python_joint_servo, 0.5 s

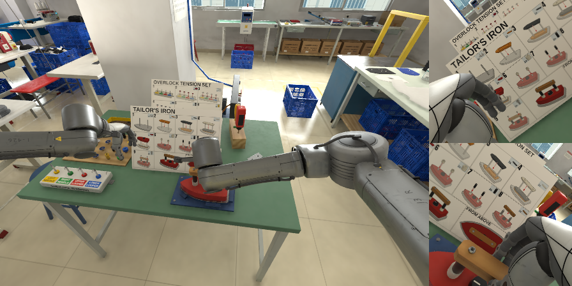R joints 77 21 -90 101 37 -81 105, 614 108 141, 1 2 -100, 100 2 1, 22, tips 15 32 134, 26 70 135, 6 70 135, -11 47 60. L joints 58 87 -79 116 47 -43 66, 628 422 201, 0 0 -100, -100 0 0, 61, tips 12 -12 134, 26 -89 135, 7 -89 135, -11 -44 71. Torso joints 825. Base. Head 8 40. Camera 141 15 693, 75 10 -65, 14 -99 0
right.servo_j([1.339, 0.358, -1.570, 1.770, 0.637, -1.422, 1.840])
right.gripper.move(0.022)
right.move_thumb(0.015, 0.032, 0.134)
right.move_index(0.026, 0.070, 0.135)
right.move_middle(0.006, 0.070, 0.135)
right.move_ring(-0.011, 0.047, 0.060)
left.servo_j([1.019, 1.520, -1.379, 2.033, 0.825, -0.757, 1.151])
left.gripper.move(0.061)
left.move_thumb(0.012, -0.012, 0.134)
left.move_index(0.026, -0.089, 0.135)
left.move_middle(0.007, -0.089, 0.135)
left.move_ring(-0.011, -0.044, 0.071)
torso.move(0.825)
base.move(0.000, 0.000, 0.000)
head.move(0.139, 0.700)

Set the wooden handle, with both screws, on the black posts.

right.servo_j([1.332, 0.357, -1.573, 1.767, 0.629, -1.418, 1.841])
right.gripper.move(0.008)
right.move_thumb(0.015, 0.037, 0.133)
right.move_index(0.026, 0.067, 0.134)
right.move_middle(0.007, 0.068, 0.134)
left.servo_j([1.027, 1.523, -1.372, 2.062, 0.822, -0.784, 1.167])
left.move_thumb(0.013, -0.012, 0.134)
left.move_middle(0.007, -0.090, 0.135)
